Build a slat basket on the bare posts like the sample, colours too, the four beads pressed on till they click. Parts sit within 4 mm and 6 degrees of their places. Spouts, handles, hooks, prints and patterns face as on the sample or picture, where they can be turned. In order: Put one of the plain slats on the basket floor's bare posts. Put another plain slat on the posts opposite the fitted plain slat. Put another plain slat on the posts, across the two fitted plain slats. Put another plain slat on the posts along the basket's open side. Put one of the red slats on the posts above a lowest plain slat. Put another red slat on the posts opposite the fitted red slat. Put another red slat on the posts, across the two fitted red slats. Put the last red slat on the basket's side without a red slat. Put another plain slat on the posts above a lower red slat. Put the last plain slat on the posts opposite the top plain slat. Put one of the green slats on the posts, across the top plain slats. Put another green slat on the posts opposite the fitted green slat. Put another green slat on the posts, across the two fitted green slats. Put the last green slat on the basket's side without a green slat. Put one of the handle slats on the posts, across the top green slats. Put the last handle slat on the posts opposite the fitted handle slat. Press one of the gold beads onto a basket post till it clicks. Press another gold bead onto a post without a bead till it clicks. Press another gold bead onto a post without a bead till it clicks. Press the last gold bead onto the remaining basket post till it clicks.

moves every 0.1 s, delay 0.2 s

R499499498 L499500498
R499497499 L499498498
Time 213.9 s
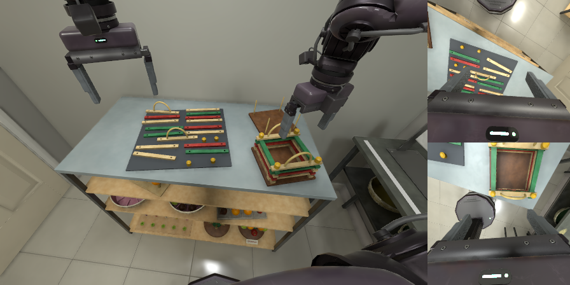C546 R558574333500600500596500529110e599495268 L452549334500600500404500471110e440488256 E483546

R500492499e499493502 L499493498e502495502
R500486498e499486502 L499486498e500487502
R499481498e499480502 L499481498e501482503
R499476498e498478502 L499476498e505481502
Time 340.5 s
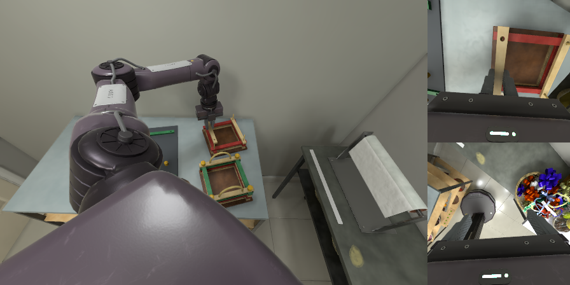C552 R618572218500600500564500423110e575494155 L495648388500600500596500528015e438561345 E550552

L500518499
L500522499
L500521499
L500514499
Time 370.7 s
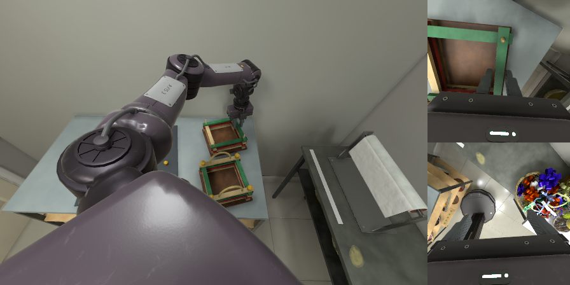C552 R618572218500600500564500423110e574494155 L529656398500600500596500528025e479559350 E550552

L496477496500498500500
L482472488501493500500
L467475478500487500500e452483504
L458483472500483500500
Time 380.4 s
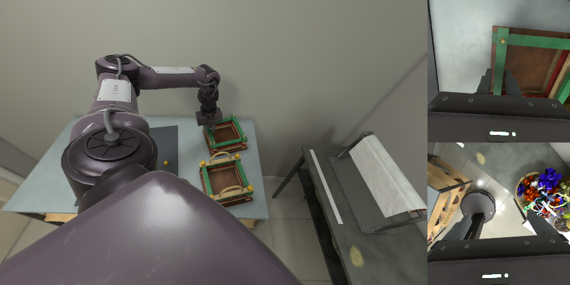C552 R618572218500600500564500423110e575494155 L495656388500600500596500528025e440558347 E550552

L499499498
hold
L499494499
L500485499
L492479500500496500500
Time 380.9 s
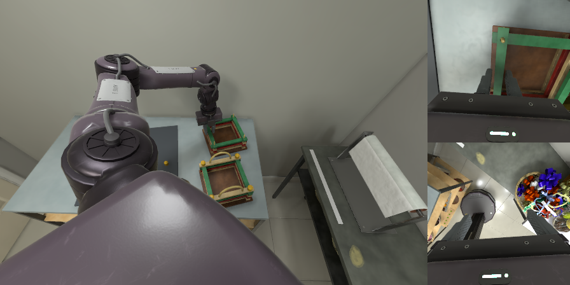C552 R618572218500600500564500423110e575493155 L494655388500600500596500528025e440557346 E550552

L477477501500489500500
L466480502500484500500
L462488502500482500500
L461495503500482500500
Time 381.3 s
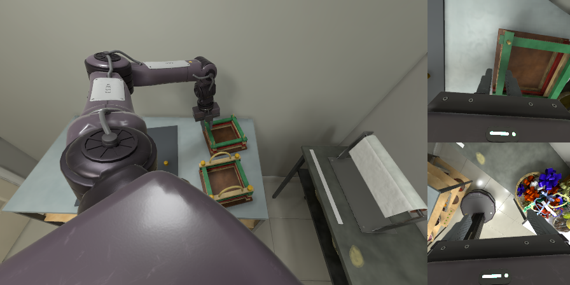C552 R618572218500600500564500423110e574494155 L488646389501600500592499538025e432554343 E550552

L462498504500482500500
L462499504500481500500
L461499503500481500500
L461498502500482500500
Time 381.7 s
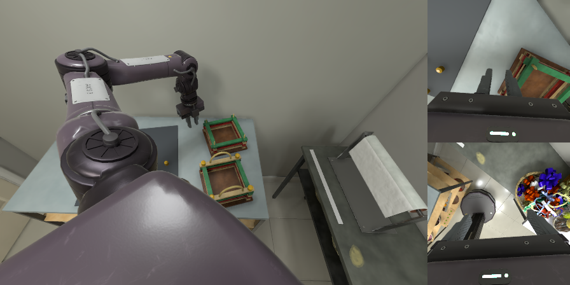C552 R618572218500600500564500423110e575493155 L471644391501600500578499563025e423551338 E550552

L461498503500482500500
L460499503500481500500
L461499503500481500500
L461499503500481500500
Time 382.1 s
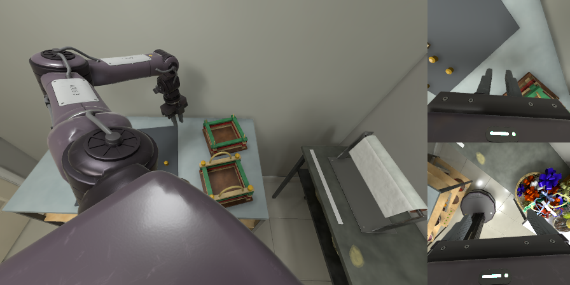C552 R618572218500600500564500423110e575493155 L454644393501600500557499582025e417548333 E550552

L462499503500482501500
L462499503500482501500e493501495
L461500503500482500500
L462501503500482500500
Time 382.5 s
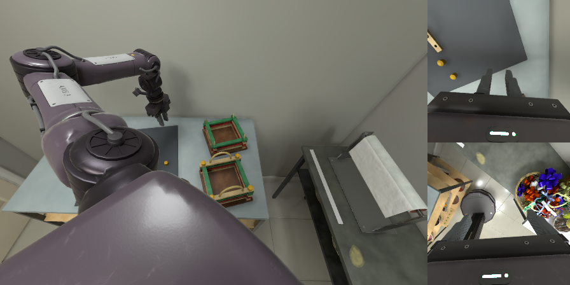C552 R618572218500600500564500423110e575494155 L436644395500600500531500595025e414547329 E550552

L463502502500484500500
L471502502501489500500
L479503501501494500500
L488502500500497500500
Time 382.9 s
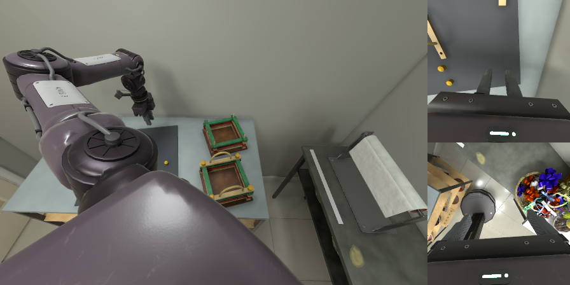C552 R618572218500600500564500423110e575493155 L420645396501600500505500600025e413547328 E550552

hold
hold
hold
L500499499
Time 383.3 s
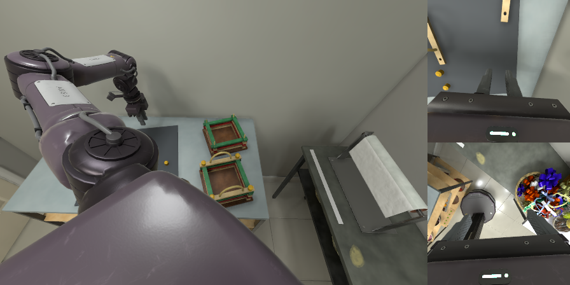C552 R618572218500600500564500423110e575493156 L415646397501600500501500600025e413547328 E550552

hold
B495505500
B485514500
B474524499
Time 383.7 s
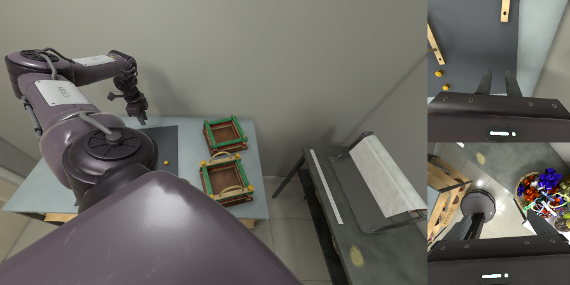C552 R618572218500600500564500423110e574493156 L415646397500600500501500600025e412547329 E550552

B465532499
B460537500
B457539500
B458538500
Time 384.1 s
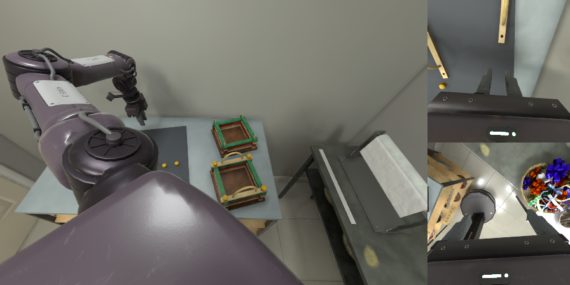C552 R617572218500600500564500423110e574494155 L414646397501600500501500600025e412547328 E550552

B461535499
B467530499
B476523500
B486513500
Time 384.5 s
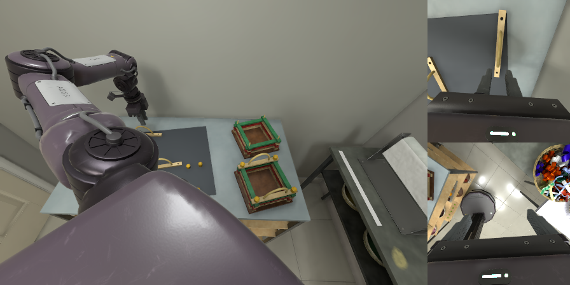C552 R619572218500600500564500423110e577493156 L416647397501600500501500600025e414547328 E550552

hold
hold
hold
hold
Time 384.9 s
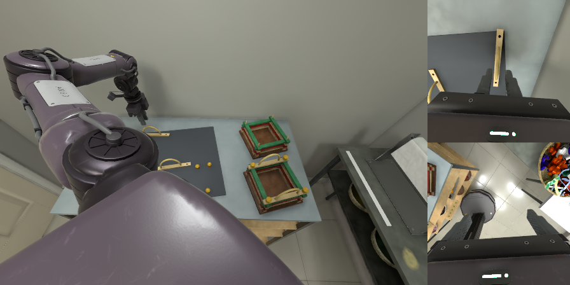C552 R619572218500600500564500423110e577494155 L416646397501600500501500600025e414547328 E550552

hold
hold
hold
hold
